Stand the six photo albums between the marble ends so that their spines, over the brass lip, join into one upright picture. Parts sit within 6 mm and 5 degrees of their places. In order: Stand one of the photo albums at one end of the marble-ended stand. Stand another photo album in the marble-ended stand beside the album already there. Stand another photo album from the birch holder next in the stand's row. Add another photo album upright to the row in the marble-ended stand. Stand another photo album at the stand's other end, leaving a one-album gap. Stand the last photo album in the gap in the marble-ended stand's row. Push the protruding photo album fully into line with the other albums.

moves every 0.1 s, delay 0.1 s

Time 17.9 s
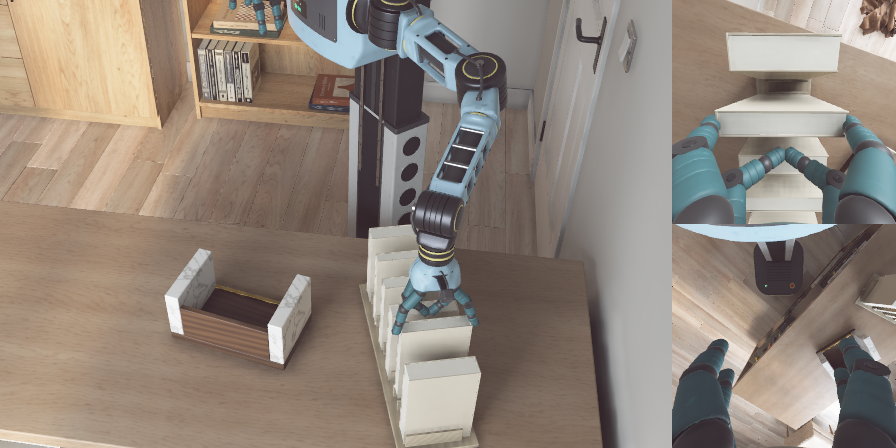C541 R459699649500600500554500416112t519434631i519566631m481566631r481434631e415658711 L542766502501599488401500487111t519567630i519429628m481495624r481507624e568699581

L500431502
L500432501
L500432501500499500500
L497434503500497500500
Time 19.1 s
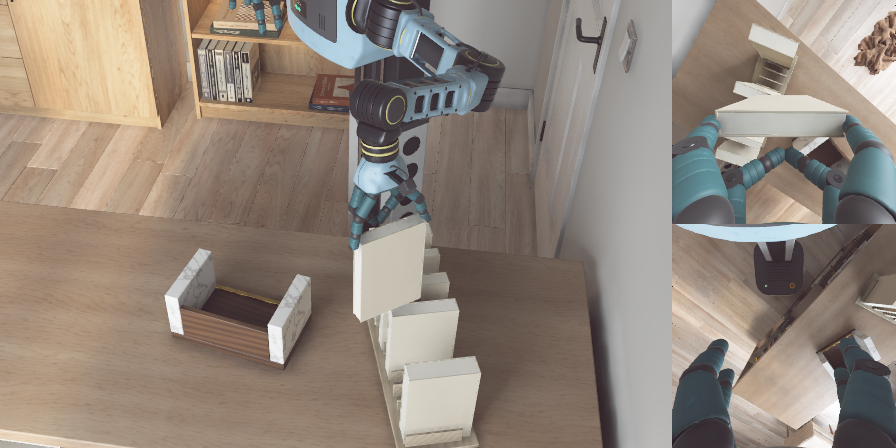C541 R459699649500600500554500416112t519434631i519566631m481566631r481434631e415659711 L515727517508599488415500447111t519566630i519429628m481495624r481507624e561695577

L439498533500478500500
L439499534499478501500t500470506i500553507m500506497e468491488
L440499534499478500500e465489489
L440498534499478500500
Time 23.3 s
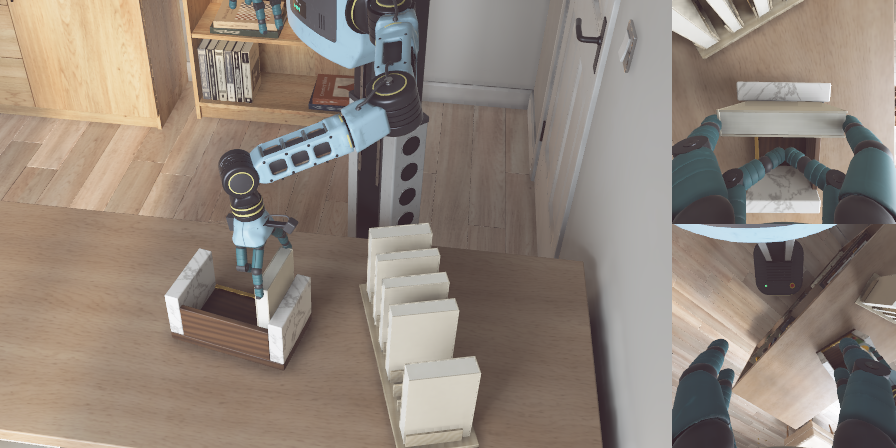C541 R459699650500600500554500416112t519434631i519566631m481566631r481434631e415658711 L466777540516599494465500406111t518567630i519429629m481495624r481507624e527703570

hold
Lt500485504i500527507m500503498r500497498
Lt500499500i500501500m500499500r500499500
L501499501t500502499i500498498m500498500r500502500
L501498502t500504499i500497498m500496501r500504501
L501496502t500509495i500492494m500482504r500518504
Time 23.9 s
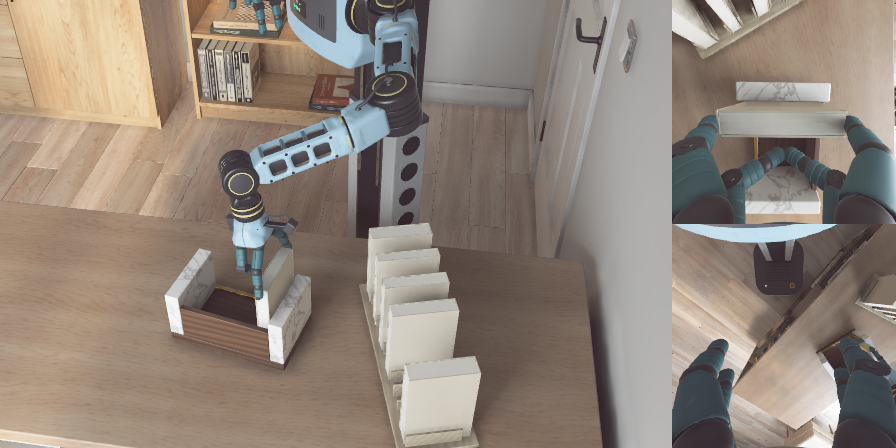C541 R459699650500600500554500416112t519434631i519566631m481566631r481434631e415659711 L466777540516598494465500406111t518568629i519427627m481493624r481508625e527703570

L501494502t500522485i500479485m500455507r500545507
L500489502t500520486m500439502r500557502
L500481502t500510494i500488492m500448497r500548497
L505474505500502501500t500498501i500498499m500466492r500533492
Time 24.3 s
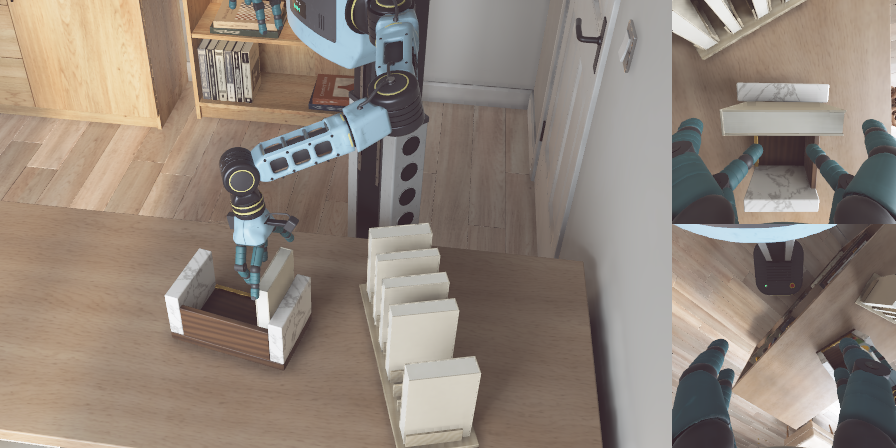C541 R459699650500600500554500416112t519434631i519566631m481566631r481434631e415658711 L466775540516598493465499406111t518587618i519412617m481447632r481553632e528701570

L516472509501505501500t500492505i500504503
L527476515502511501500t500490506i500509505r500509496
L536485519502516501500t500492505i500511506
L542493523503520501500i500510506
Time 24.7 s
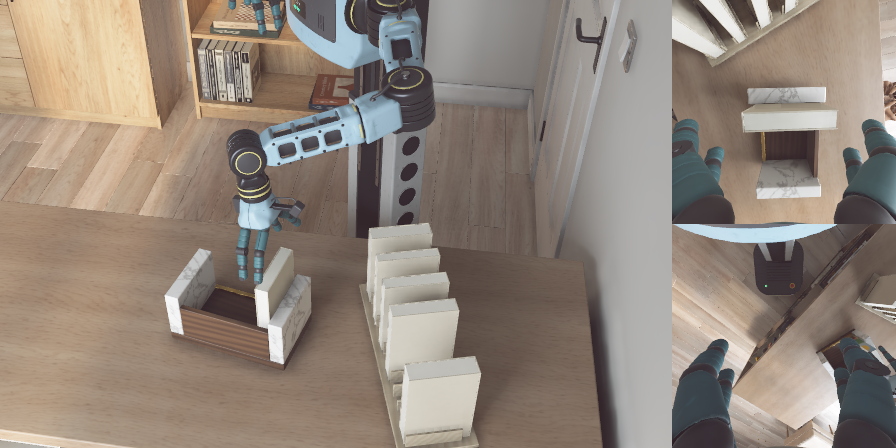C541 R459699650500600500554500416112t519434631i519566631m481566631r481434631e415658711 L472766543514599492458499409111t518580622i519415619m481424625r481576625e539699570

L546497525503522501500
L549499526504523502500m500499500
L550500527504524502500
L550500527504524501500
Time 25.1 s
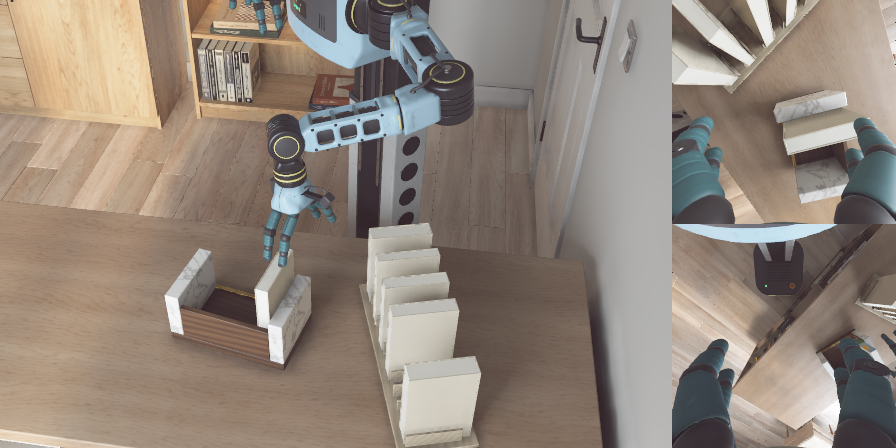C541 R459699650500600500554500416112t519434631i519566631m481566631r481434631e415659711 L488765551509599492436500424111t518577624i519423624m481423624r481577625e559698576

L550500527504523501500
Re500500499 L550500527504523501500e550500536
L551501527504523502500
L550501527504523502500
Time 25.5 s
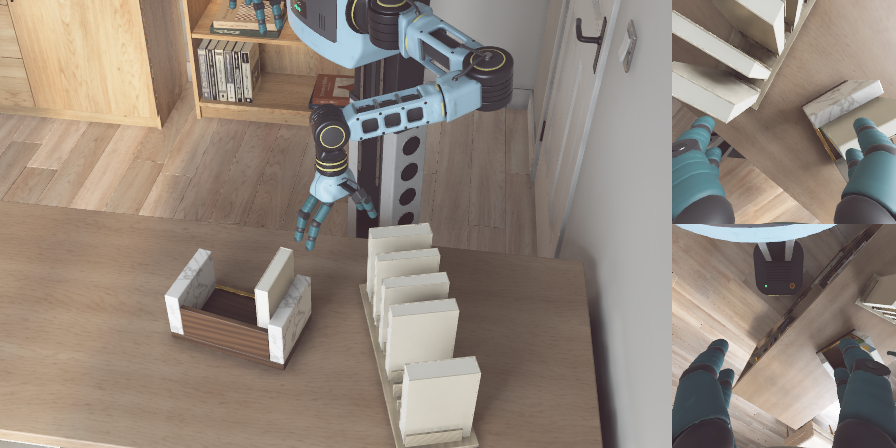C541 R459699650500600500554500416112t519434631i519566631m481566631r481434631e415659711 L505765560505600493417500445111t518577624i519423624m481423625r481577625e576698588

L550501527504523501500
L547502526503523501500
L543503523503523502500e530496549
L538506520503520502500e524497545
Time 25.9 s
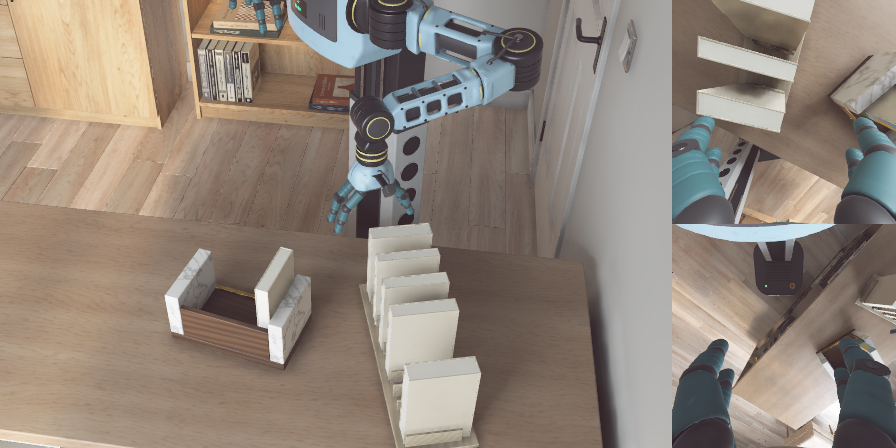C541 R459699650500600500554500416112t519434631i519566631m481566631r481434631e415659711 L522766568501600496405500470111t518577624i519423624m481423625r481577625e590696605

L532510517502515501500
L524513513502509500500
L514514509
L507512505
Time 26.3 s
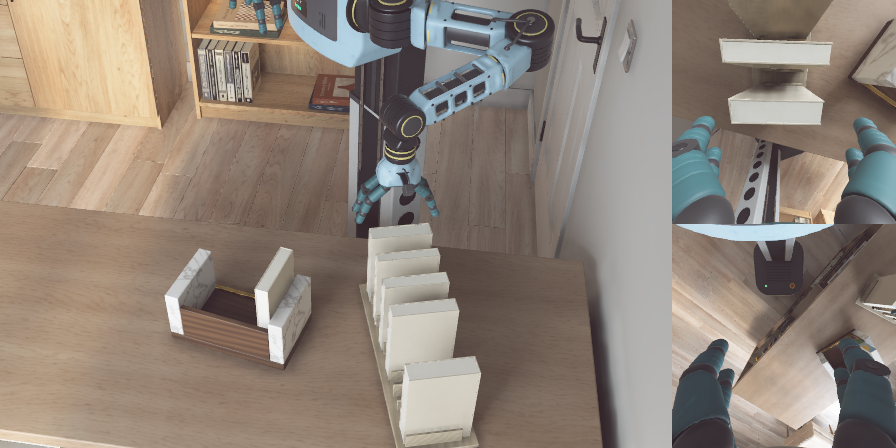C541 R459699650500600500554500416112t519434631i519566631m481566631r481434631e415658711 L532770574499600499401499487111t518577624i519423624m481423625r481577625e594695615

hold
hold
hold
hold
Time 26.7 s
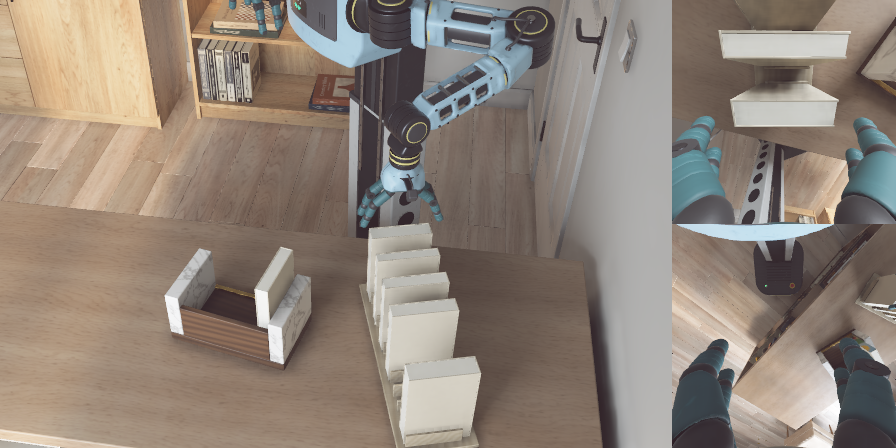C541 R459699650500600500554500416112t519434631i519566631m481566631r481434631e415658711 L533772574499600499401499487111t518577624i519423624m481423625r481577625e594694615

hold
hold
L499500500
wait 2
L500499501
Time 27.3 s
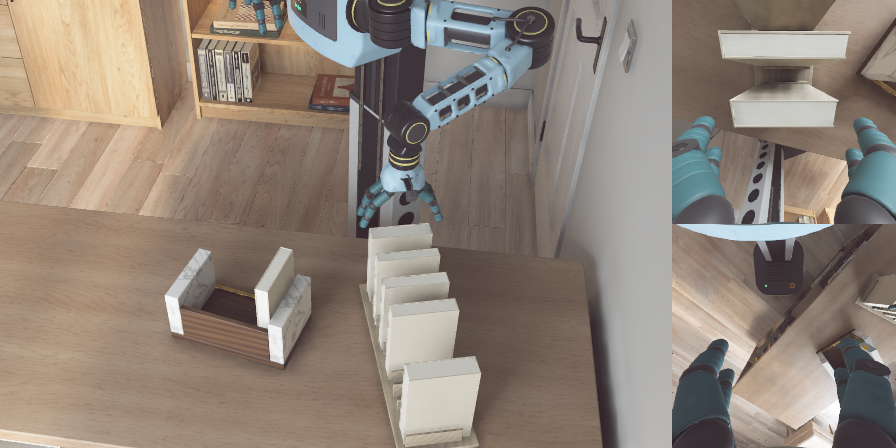C541 R459699650500600500554500416112t519434631i519566631m481566631r481434631e415658711 L533772574499600499401499487111t518577624i519423624m481423625r481577625e594694615

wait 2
L500506501
L500513502
L500518502500499499500e498505493
L500518502e497504492
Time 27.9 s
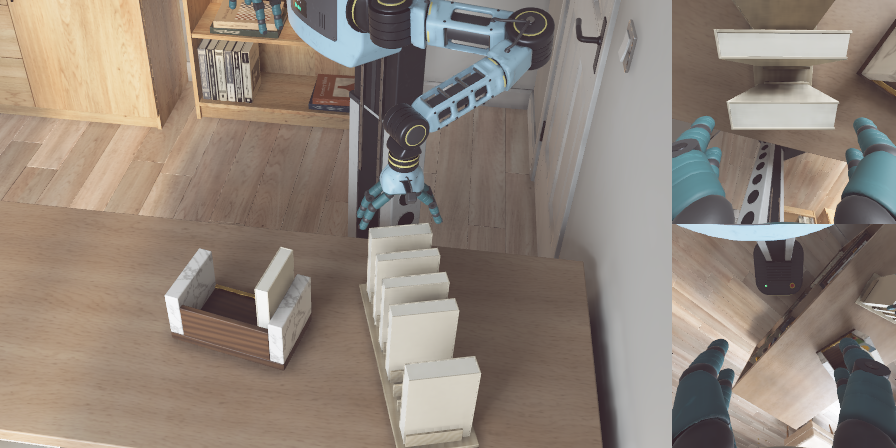C541 R459699650500600500554500416112t519434631i519566631m481566631r481434631e415658711 L533775574499600500401499487111t518577624i519423624m481423625r481577625e593695613

L500513502
L501508502
hold
hold
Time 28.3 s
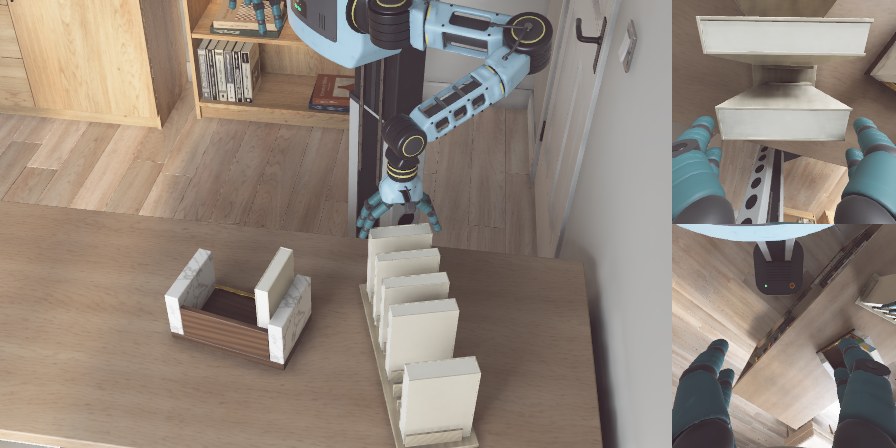C541 R459699650500600500554500416112t519434631i519566631m481566631r481434631e415659711 L533780574500600500401500486111t518577624i519423624m481423625r481577625e593695611

hold
L500499501t500494504i500506504m500506504r500495504
Lt500488507i500512507m500512507r500489507
Lt500488506i500512506m500512506r500488506
